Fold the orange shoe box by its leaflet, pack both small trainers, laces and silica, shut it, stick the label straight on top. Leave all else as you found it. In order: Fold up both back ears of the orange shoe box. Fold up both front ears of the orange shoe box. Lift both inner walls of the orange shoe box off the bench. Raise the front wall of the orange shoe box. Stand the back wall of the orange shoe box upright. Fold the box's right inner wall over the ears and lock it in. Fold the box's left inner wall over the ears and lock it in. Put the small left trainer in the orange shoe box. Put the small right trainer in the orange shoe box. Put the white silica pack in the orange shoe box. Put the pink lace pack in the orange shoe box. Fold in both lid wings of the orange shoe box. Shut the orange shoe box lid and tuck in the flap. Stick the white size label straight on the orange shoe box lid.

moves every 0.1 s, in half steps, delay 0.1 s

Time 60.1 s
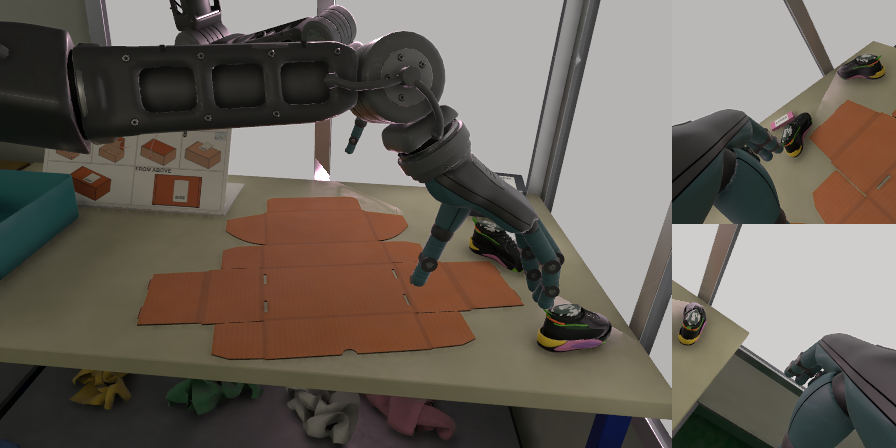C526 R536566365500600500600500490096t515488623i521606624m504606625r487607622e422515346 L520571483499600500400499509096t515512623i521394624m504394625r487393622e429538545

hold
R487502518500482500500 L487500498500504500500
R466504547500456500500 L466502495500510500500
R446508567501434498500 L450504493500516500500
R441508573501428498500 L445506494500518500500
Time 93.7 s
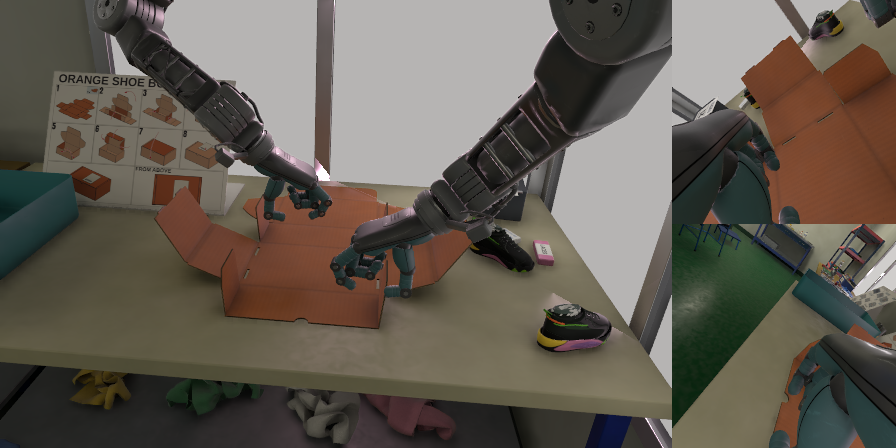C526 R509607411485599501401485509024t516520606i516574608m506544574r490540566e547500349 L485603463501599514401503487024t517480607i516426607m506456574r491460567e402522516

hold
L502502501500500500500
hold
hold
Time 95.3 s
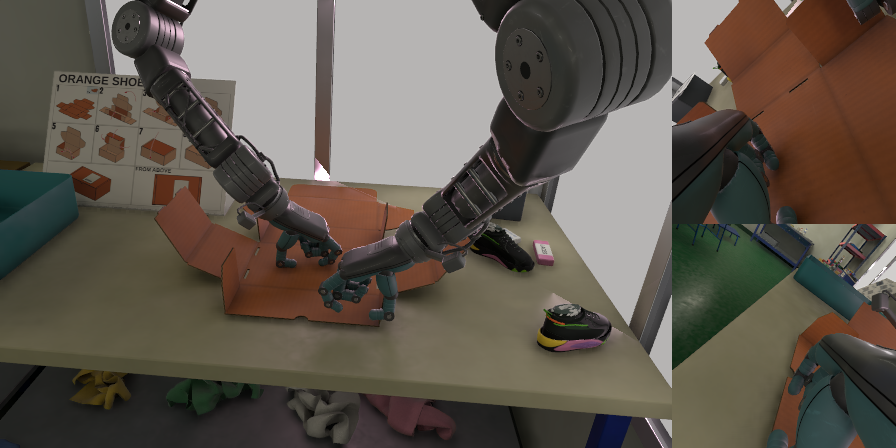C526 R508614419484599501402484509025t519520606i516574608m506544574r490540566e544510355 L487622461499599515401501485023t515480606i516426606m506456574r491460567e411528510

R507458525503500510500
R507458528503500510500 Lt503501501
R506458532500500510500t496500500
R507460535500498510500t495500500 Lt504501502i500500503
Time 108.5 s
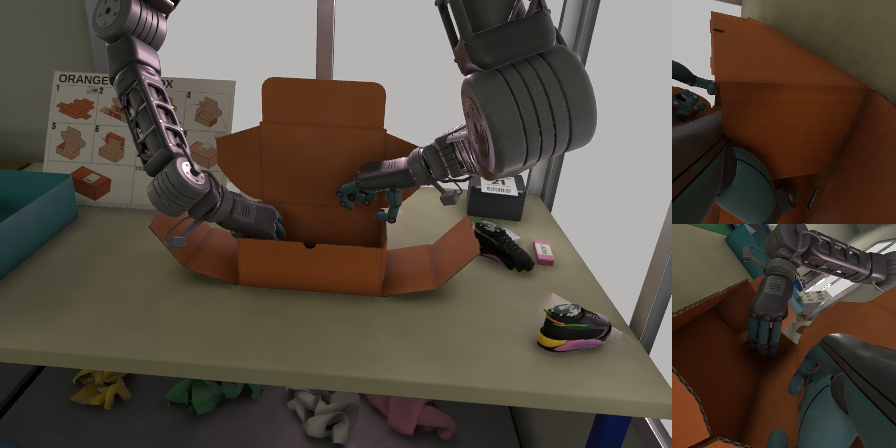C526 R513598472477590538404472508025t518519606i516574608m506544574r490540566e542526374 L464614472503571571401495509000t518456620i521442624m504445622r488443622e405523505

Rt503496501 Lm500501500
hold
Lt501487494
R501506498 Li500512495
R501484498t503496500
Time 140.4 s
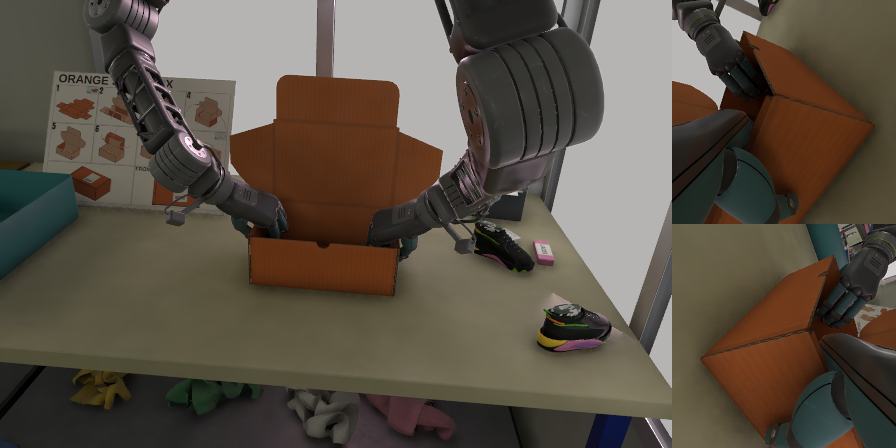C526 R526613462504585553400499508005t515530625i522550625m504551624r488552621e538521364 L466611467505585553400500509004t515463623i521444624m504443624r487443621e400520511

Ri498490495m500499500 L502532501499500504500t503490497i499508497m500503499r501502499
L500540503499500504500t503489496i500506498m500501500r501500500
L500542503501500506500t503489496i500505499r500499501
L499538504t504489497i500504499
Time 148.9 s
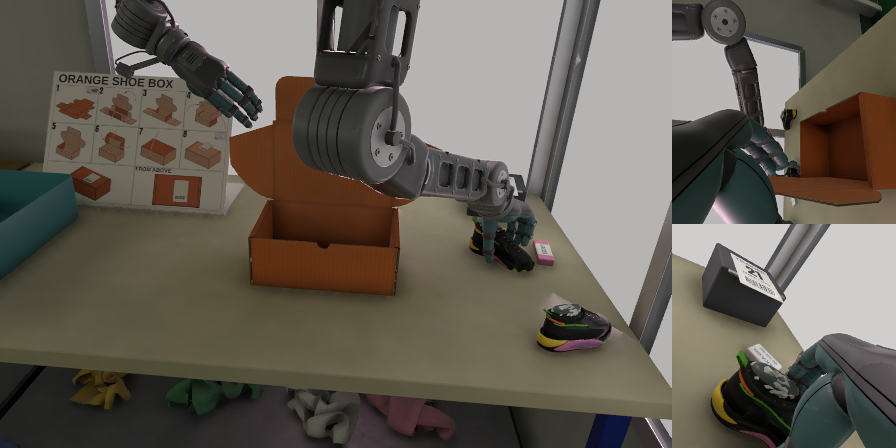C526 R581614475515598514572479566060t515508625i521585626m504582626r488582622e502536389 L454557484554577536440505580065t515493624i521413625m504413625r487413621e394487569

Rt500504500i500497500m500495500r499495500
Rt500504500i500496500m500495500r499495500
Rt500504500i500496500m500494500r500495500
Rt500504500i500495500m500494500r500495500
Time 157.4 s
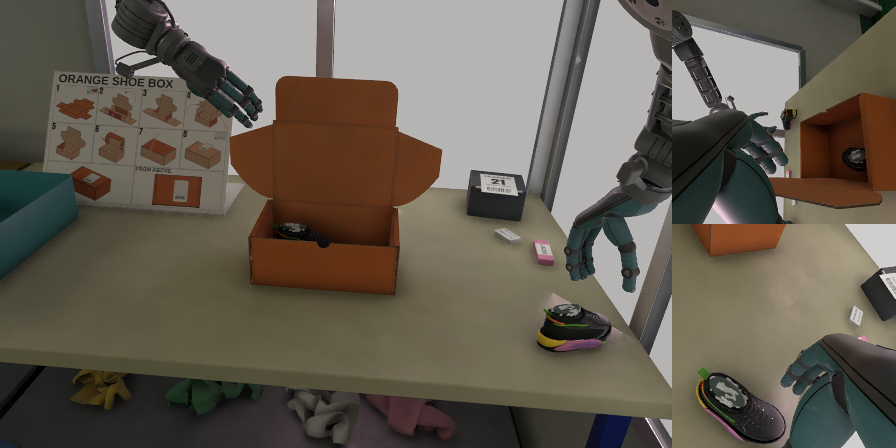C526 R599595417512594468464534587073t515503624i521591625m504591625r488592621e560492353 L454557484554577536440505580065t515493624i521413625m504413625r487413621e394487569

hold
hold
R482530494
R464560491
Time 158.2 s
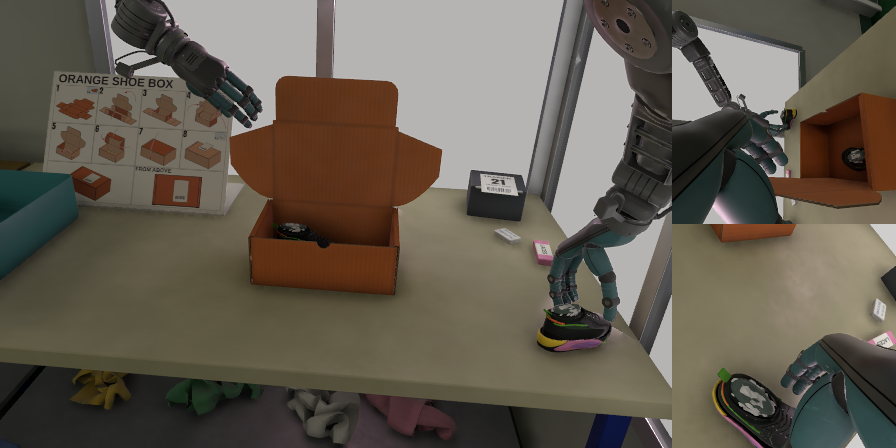C526 R592609415513594468465534587073t515503624i521591625m504591625r488592621e557499355 L454557484554577536440505580065t515493624i521413625m504413625r487413621e394487569

R497528500
hold
hold
Rt500506500i500495500m500495500r500495500
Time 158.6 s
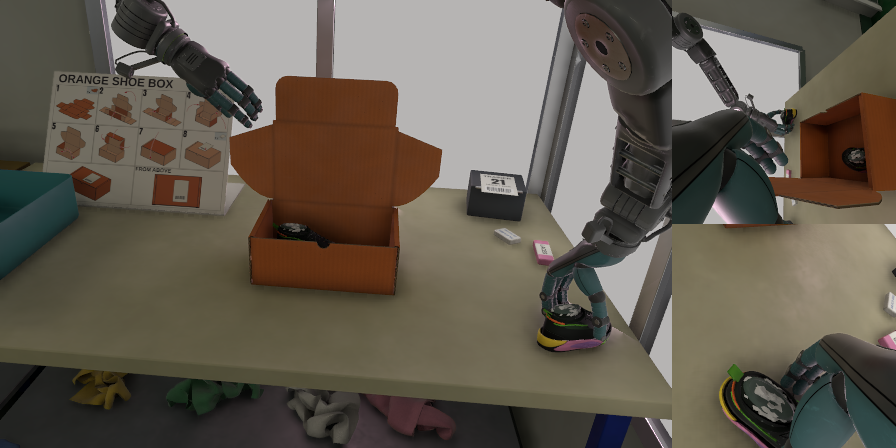C526 R591614415513594468465534587073t515503624i521590625m504591625r488592621e556501356 L454557484554577535440505580065t515493624i521413625m504413625r487413621e394487569

Ri500495500
Rt500506500i500495500m500495500r500495500
Rt500505500i500495500m500495500r500495500
Rt500505500i500495500m500495500r500495500
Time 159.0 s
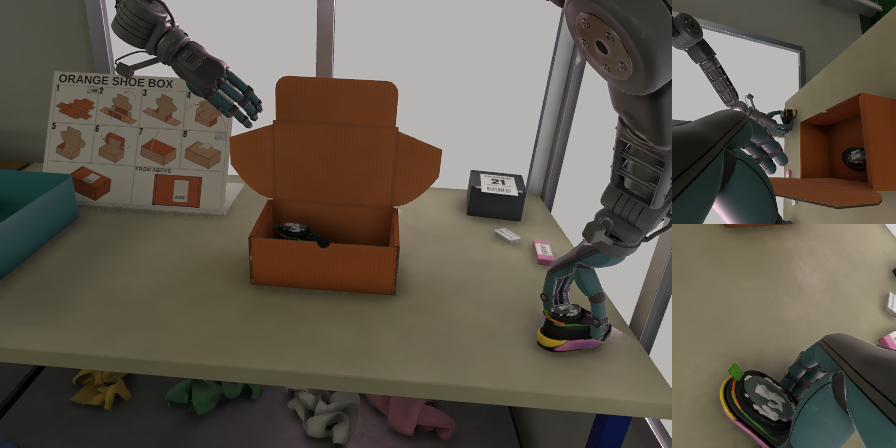C526 R591614415513594468465534587059t515510624i521584625m504585625r488585621e556501356 L454557484554577536440505580065t515493624i521413625m504413625r487413621e394487569

Rt500504500i500495500m500495500r500495500
Rt500504500i500495500m500495500r500495500
Rt500504500i500495500m500495500r500495500
Rt500504500i500495500m500495500r500495500
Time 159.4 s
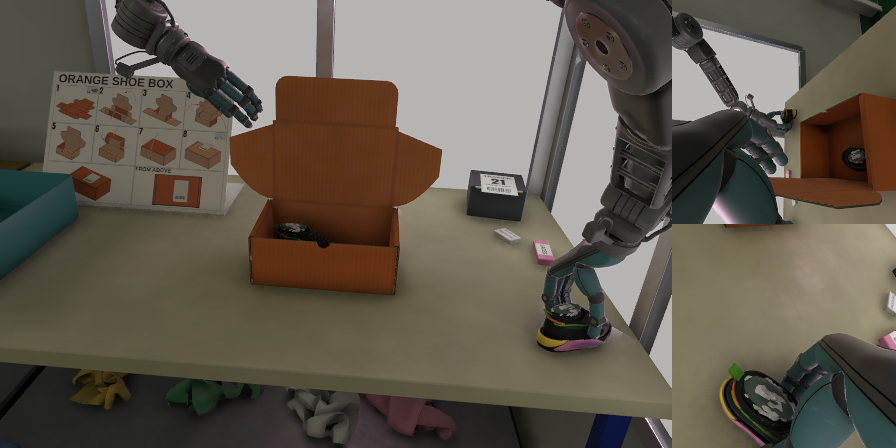C526 R591614415513594468465534587048t515515624i521577625m504578625r488579621e556501356 L454557484554577536440505580065t515493624i521413625m504413625r487413621e394487569

Rt500504500i500495500m500495500r500495500
Rt500499500i500495500m500495500r499500500
Ri500495500m500495500r500501500
Ri501500500m500495500
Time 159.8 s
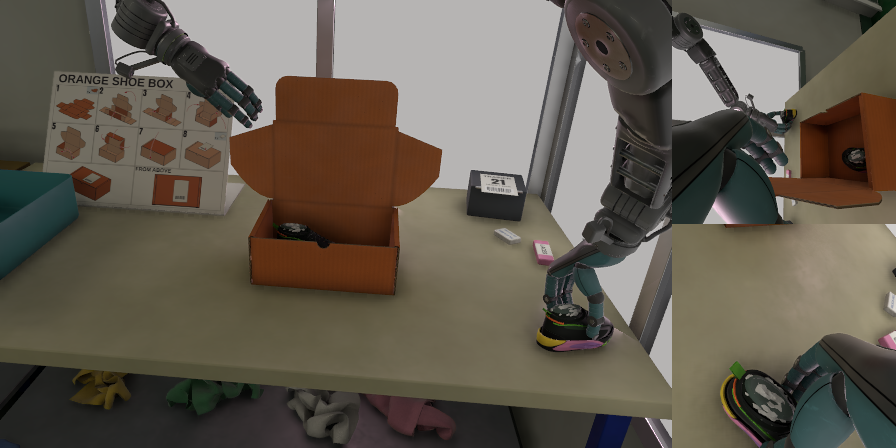C526 R591614415513594468465534587042t515515624i521572626m504572625r487577622e556501356 L454557484554577536440505580065t515493624i521413625m504413625r487413621e394487569

Ri500501500m500495500
Rt500503500i500498500m500500499
Rt500514499i500491499m500498499r500499500
Rt501524496i500486497m500495498r500497500
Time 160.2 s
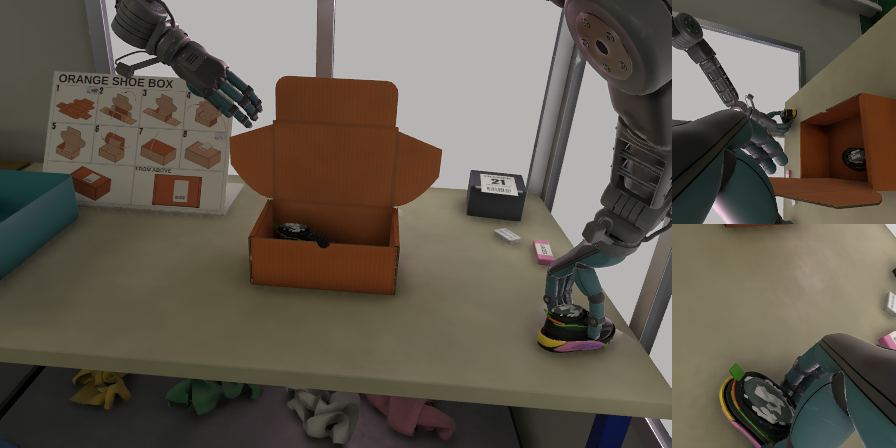C526 R591614415513594468465534587040t515516624i521571626m504571625r488577622e556501356 L454557484554577536440505580065t515493624i521413625m504413625r487413621e394487569

Rt502530492i499483495m500492497r500496499
Rt503528493m500491497r500496499
Rt503528492i499481494m500489497r500496500
Rt502527493r500497500
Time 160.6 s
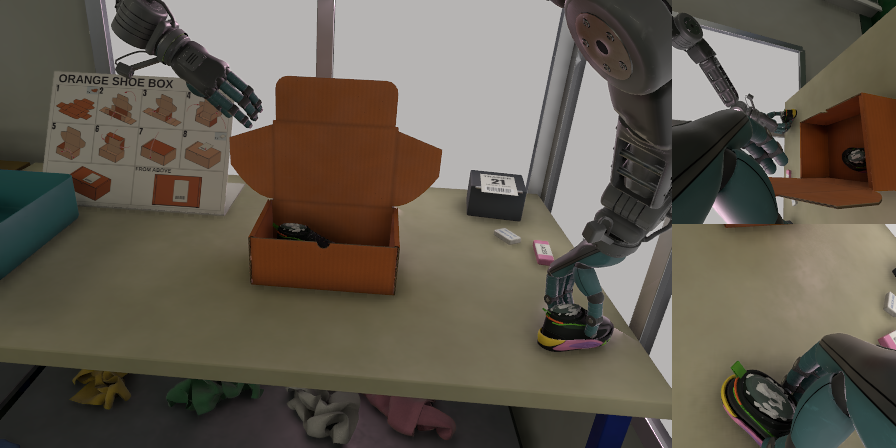C526 R591614415513594468465534587034t516520624i521570625m504569625r488573621e556501356 L454557484554577536440505580065t515493624i521413625m504413625r487413621e394487569

Rr500497500
hold
hold
R499464502r500497500
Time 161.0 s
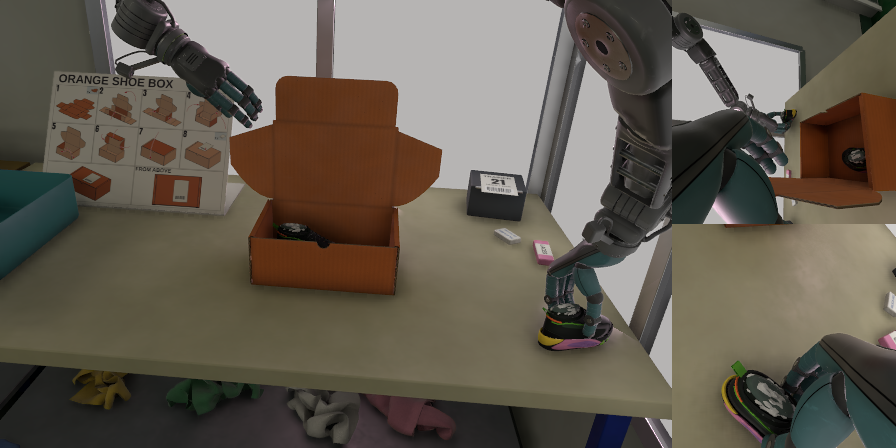C526 R591614415513594468465534587030t516523624i521568625m503567625r488571621e556501356 L454557484554577536440505580065t515493624i521413625m504413625r487413621e394487569

R488430506500502500500
R462416521503506500500
R426430540506512502500t500523493m501492497r500497499
R397440555509516504500t500525493i499481495m501489497r500497499
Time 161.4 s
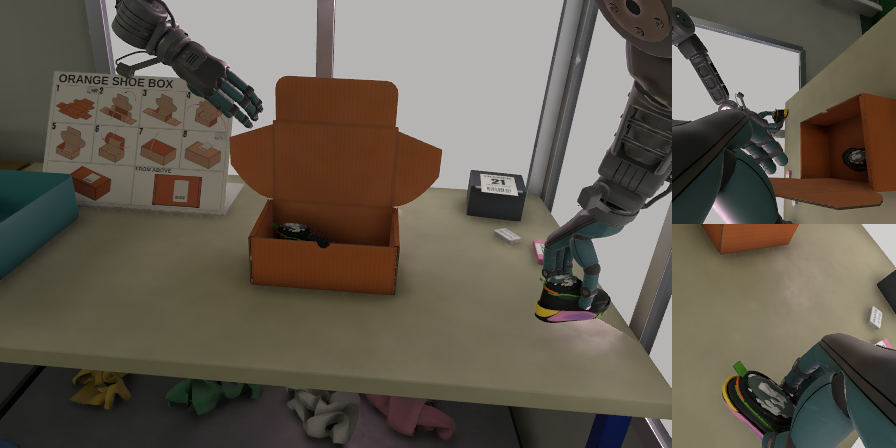C526 R584600419512595470469533589027t516524624i521567625m503566624r487569621e556492350 L454557484554577535440505580065t515493624i521413625m504413625r487413621e394487569

R386446560509520504500
R380452561509520504500 L500500500
R376458563510520503500
R375464562509518502500
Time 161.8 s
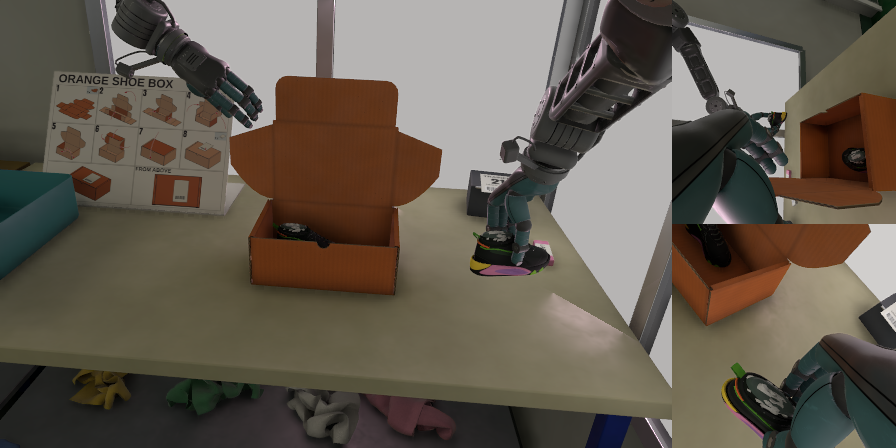C526 R560590432506597475481526595024t516525624i520564625m504564625r487568621e553489347 L454557484554577536440505580065t515493624i521413625m504413625r487413621e394487569

R373470558509518502500
R371480556508518503500
R368488554508516503500
R367494556509516502500
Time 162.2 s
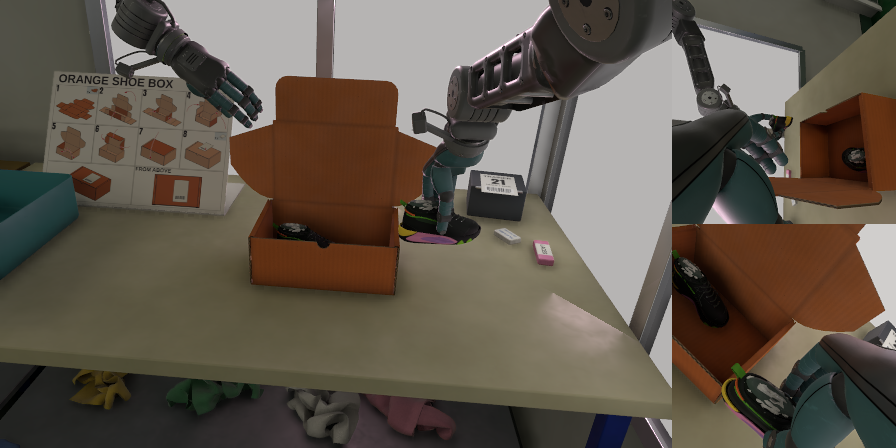C526 R534585444502598479492521597024t516526624i520564625m504564625r487568621e544499347 L454557484554577536440505580065t515493624i521413625m504413625r487413621e394487569

R365498555510514500500t499523492m501492497r500498500
R364500553507514500500
R368502551507514500500
R379514542507514500500
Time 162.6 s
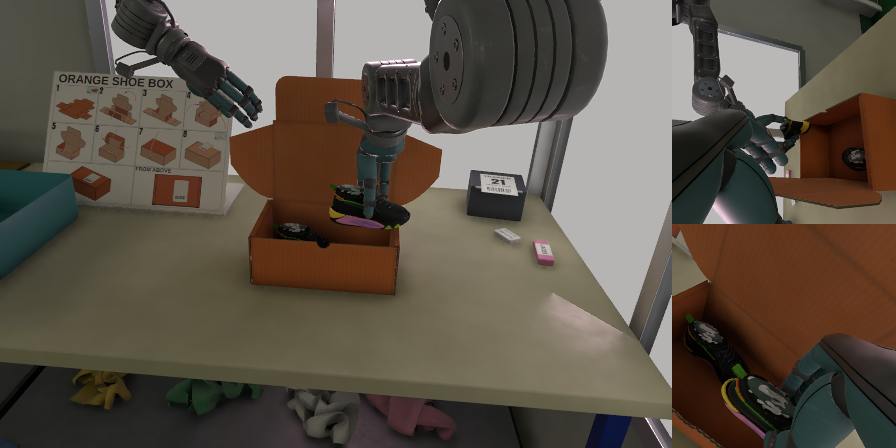C526 R507585455500599485502515599023t515526624i520564625m504564625r487567621e522513351 L454557484553577536440505580065t515493624i521413625m504413625r487413621e394487569

R396530530506510499500
R423558513503506500500
R447580501503502500500
R470588490
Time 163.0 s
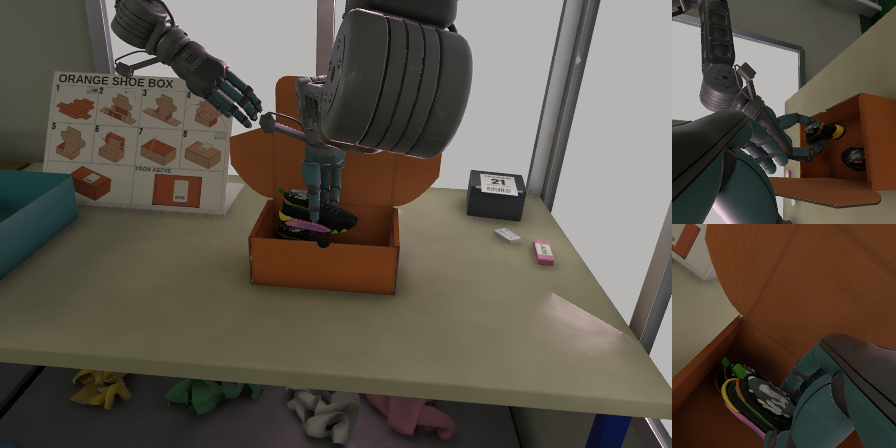C526 R490596459499599488508513599023t515526623i520564625m504564625r487568621e506518356 L454557484553577536440505580065t515493624i521413625m504413625r487413621e394487569

R481580489r501497499
R492568494
R498556499t500517495i500488496m500494498r500498500
R503534500t500506499i500496499m500498499r500499500
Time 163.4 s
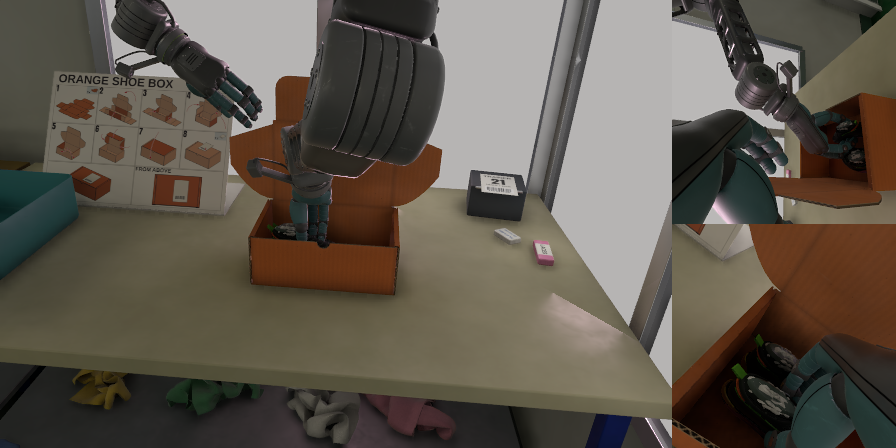C526 R487610458499599488507512599024t515525623i520564625m504564625r488567621e504521359 L454557484554577536440505580065t515493624i521413625m504413625r487413621e394487569

Rt500499500i500501500m500501500r500502500
Rt500498500i500503500m500503500r500504500
Rt500496500i500505500m500505500r500506500
Rt500490500i500513500m500511500r500508500
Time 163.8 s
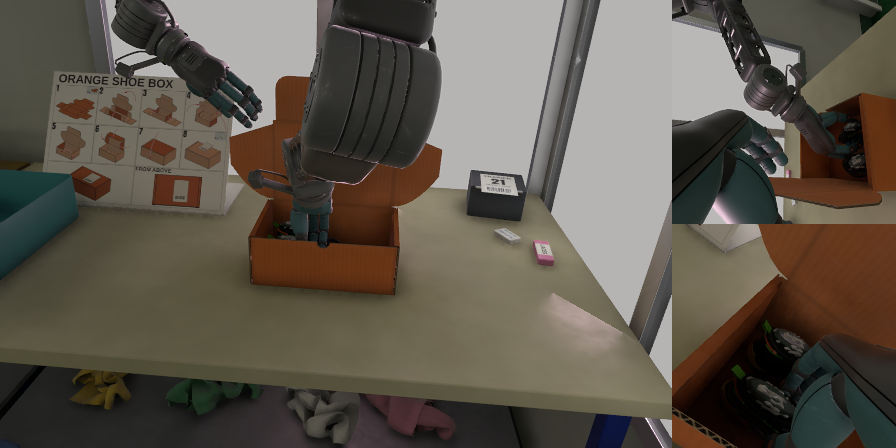C526 R488612458499599488507512599031t515522624i521568625m504567625r488571621e504521360 L454557484554577536440505580065t515493624i521413625m504413625r487413621e394487569

Rt500492500i500510500m500513500r500507500
Rt500497501m501512500
hold
Rt500501500m500506500
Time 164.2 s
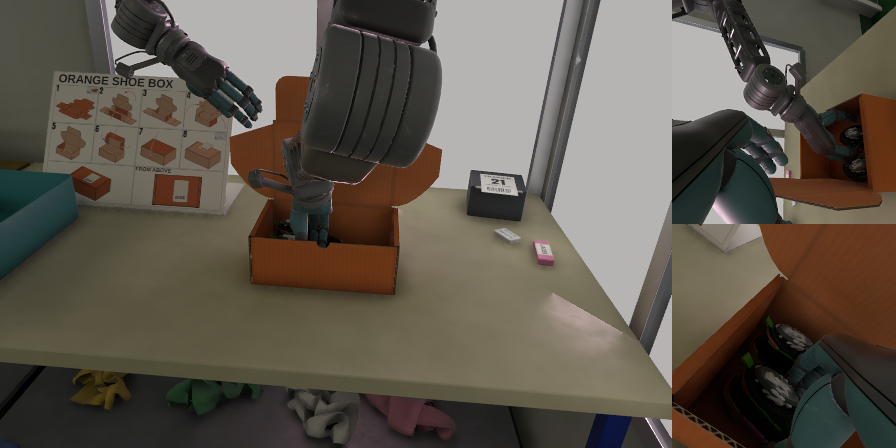C526 R487612458499599488507512599048t515515625i521578625m505579625r488578621e504521360 L454557484554577535440505580065t515493624i521413625m504413625r487413621e394487569

hold
hold
hold
Rm499501501
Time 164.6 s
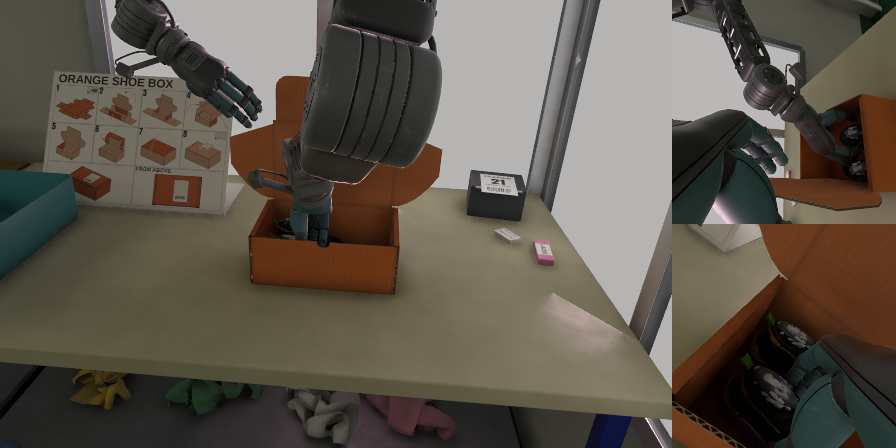C526 R487612458499599488507512599049t515516624i521578625m504581625r488578621e504521360 L454557484554577535440505580065t515493624i521413625m504413625r487413621e394487569

hold
Rm499500501
Rm500499500
Rm500499500
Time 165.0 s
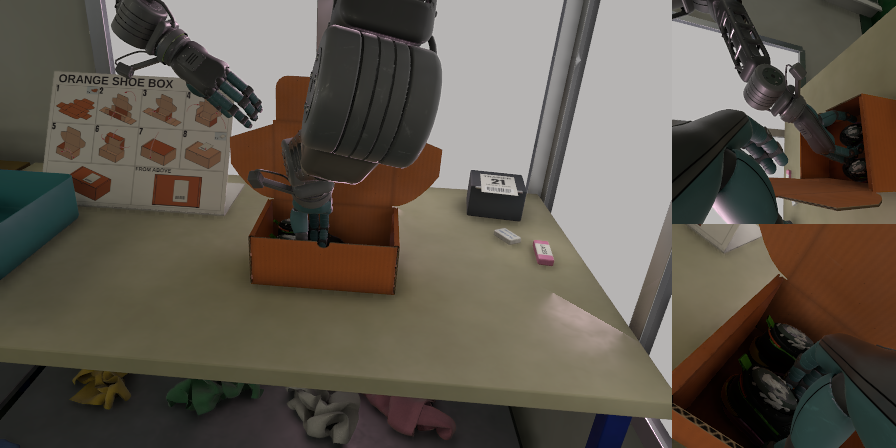C526 R488612458499599488507512599048t515516624i521578625m504580626r488578621e504521360 L454557484554577535440505580065t515493624i521413625m504413625r487413621e394487569

Rm500499500
R502476501m500499500
R503434502m500499500
R516400505500502500500
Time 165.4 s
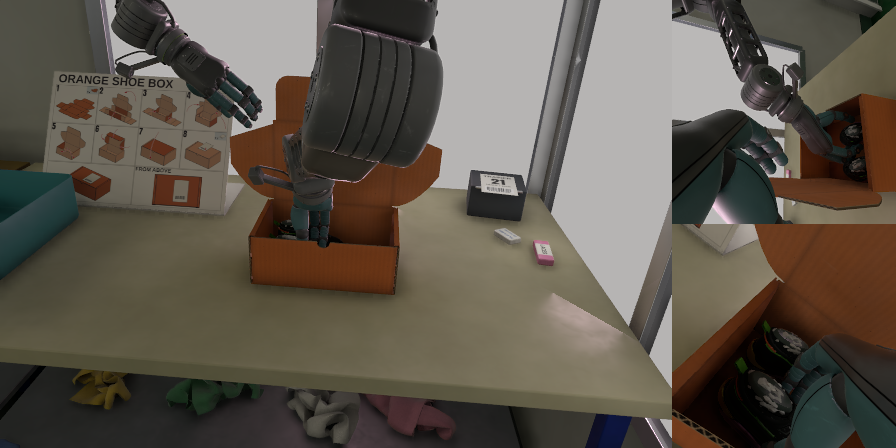C526 R488606458499599488507512599048t515516624i521578625m504579626r488578621e504520358 L454557484554577536440505580065t515493624i521413625m504413625r487413621e394487569

R538392509500504500500m500499500
R576414509500512500500
R612452506501520498500
R639484501502528497500e560490490
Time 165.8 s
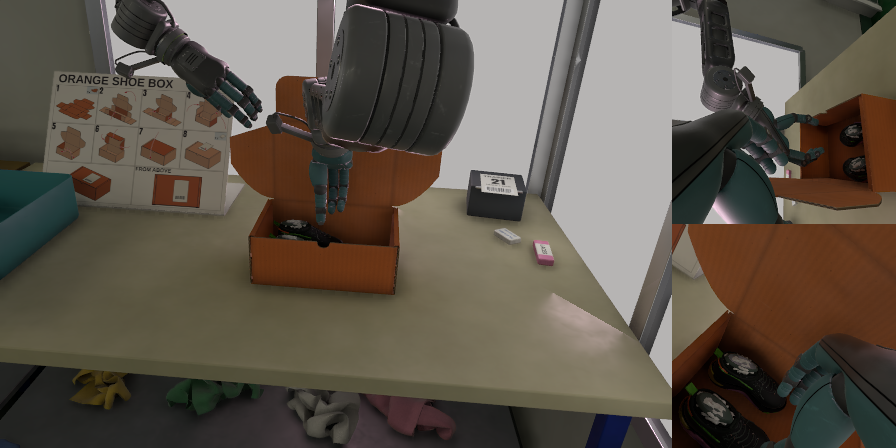C526 R501589459499599489515511598047t515516624i521578625m504578626r488578621e511516353 L454557484554577535440505580065t515493624i521413625m504413625r487413621e394487569

R647498499504530498500e562490494
R649500501503530500500t500499500i500501500m500501500r500501501
R649500501503530500500
R649500501504532498500
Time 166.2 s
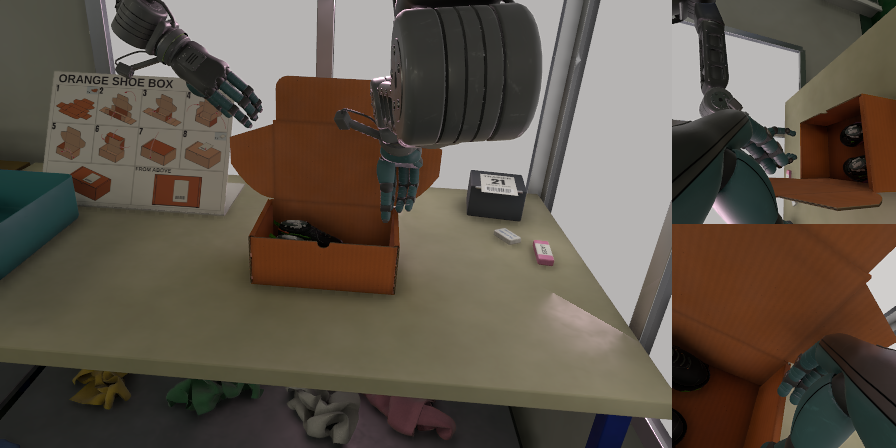C526 R531589459497600491535509593048t515515624i521578625m504579626r488579622e523515353 L454557484554577535440505580065t515493624i521413625m504413625r487413621e394487569

R646500501502532497500
R642504510502532497500
R634510524502534497500
R623518542505536496500
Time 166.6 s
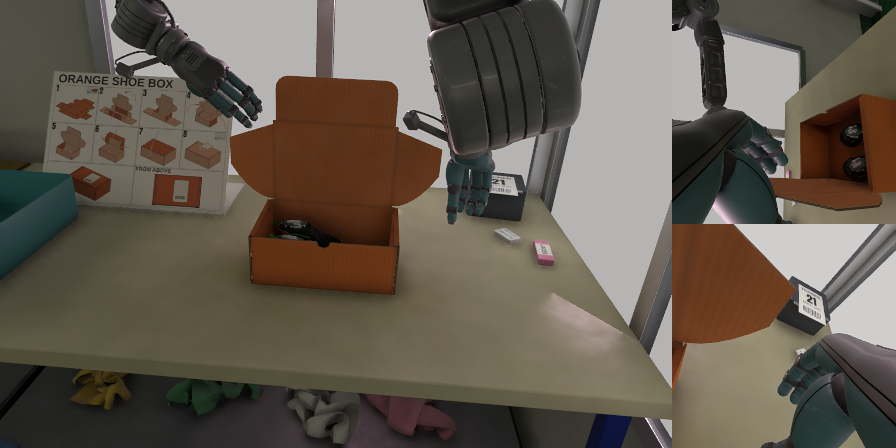C526 R560590461497600494556507583049t515515624i521579625m504579626r488579622e530517357 L454557484554577536440505580065t515493624i521413625m504413625r487413621e394487569

R610526559504538495500
R601532579504540495500e499572606
R590540597504542495500
R585544607504542495500
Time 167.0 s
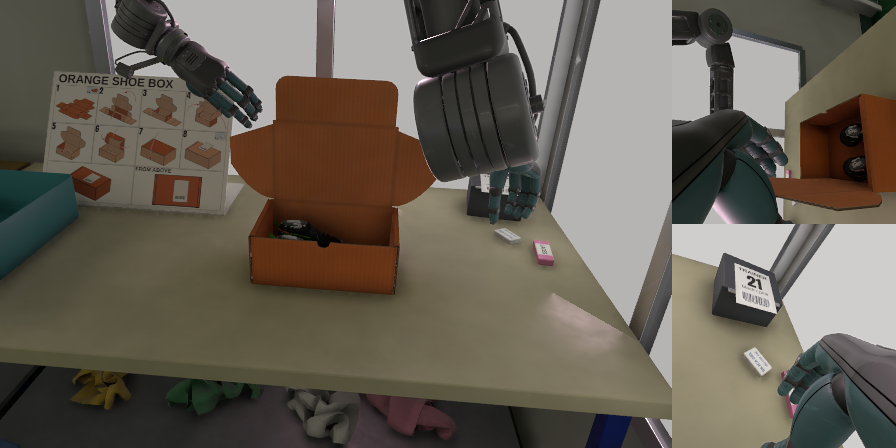C526 R582596475498600498576503564049t515515624i521579625m504579626r488579622e530531377 L454557484554577536440505580065t515493624i521413625m504413625r487413621e394487569

R580546614504544495500
R561536592502536494500
R532518551
hold
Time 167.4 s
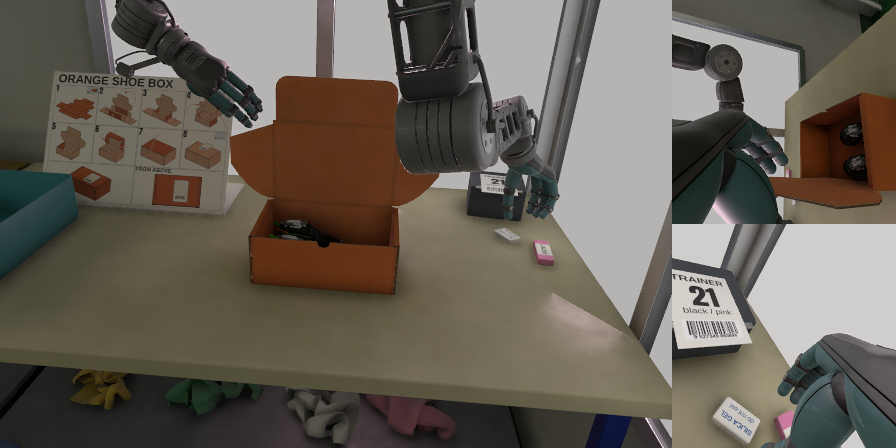C526 R594603493499600500589501545049t515515624i521579625m504579626r488579622e530538402 L454557484554577536440505580065t515493624i521413625m504413625r487413621e394487569

hold
hold
hold
hold
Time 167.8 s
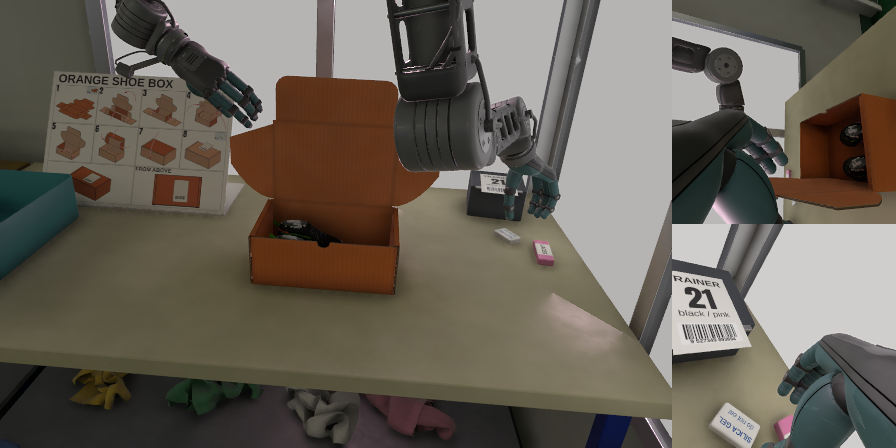C526 R594603493500600500589500545049t515515624i521579625m504579626r488579622e530538402 L454557484554577536440505580065t515493624i521413625m504413625r487413621e394487569

R500502497
hold
hold
hold
R486530522502504501500e499502524
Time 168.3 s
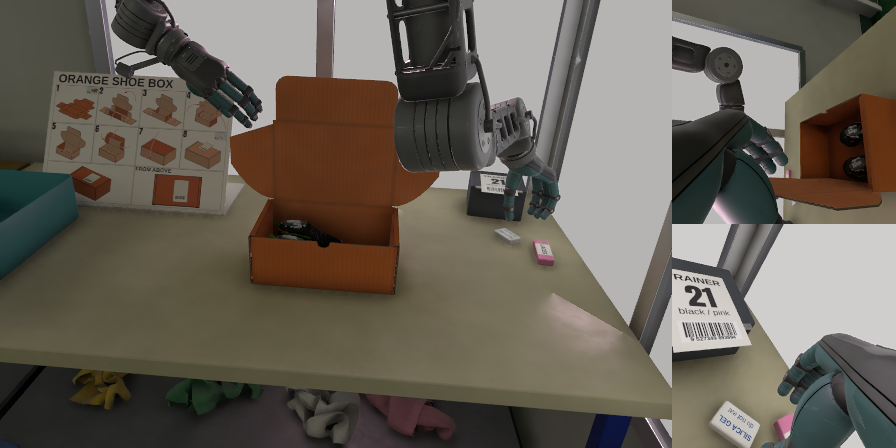C526 R594603492500600500589500545049t515515624i521579625m504579626r488579622e530538402 L454557484554577535440505580065t515493624i521413625m504413625r487413621e394487569

R473560543502506501500e512500541
R475572541e523498539
R491558518500502500500e528494523
R500536500e518496509
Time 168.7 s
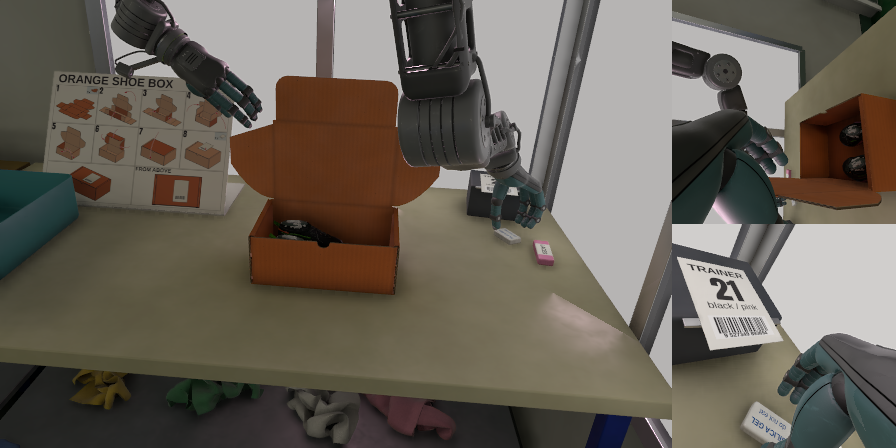C526 R590614499500600500590500543049t515515624i521579625m504579626r488579622e533538409 L454557484554577536440505580065t515493624i521413625m504413625r487413621e394487569

hold
hold
Rt500505500i500495500m500495500r500494500
hold
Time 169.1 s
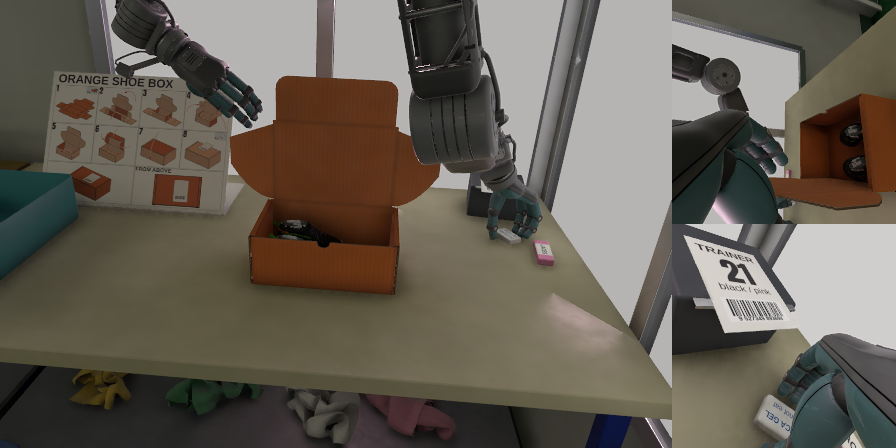C526 R590617499500600500591500542048t515515624i521578625m504579626r488579622e534538409 L454557484554577536440505580065t515493624i521413625m504413625r487413621e394487569

Ri500495500m500495500r500494499
Rt500504500i500495500m500495500r500494499
Ri500495500m500495500r500495500
Rt500503500i500495500m500494500r500496500
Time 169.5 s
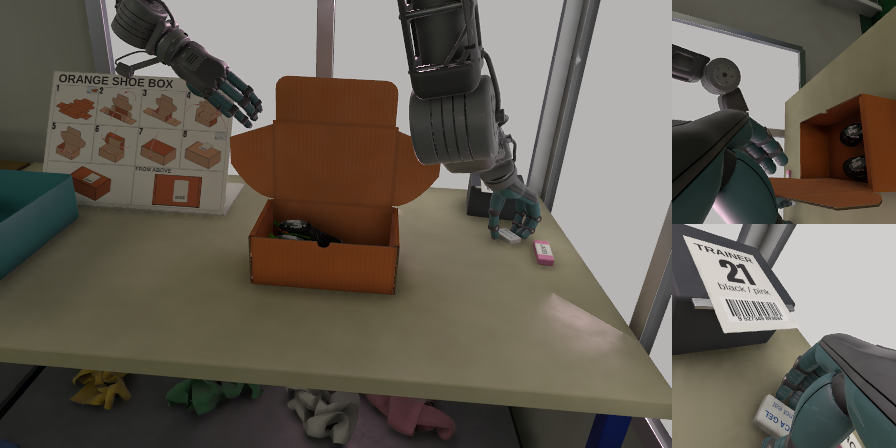C526 R590617499499600500591500542035t515521624i521571625m504571626r488570621e534538409 L454557484554577535440505580065t515493624i521413625m504413625r487413621e394487569

Rt500504500i500495500m500494500r500496500
Ri500495500m500494500r500495500
Rt500499500i500494500m500499500r500495500
Rt500504499i500498499m500499499r500495500
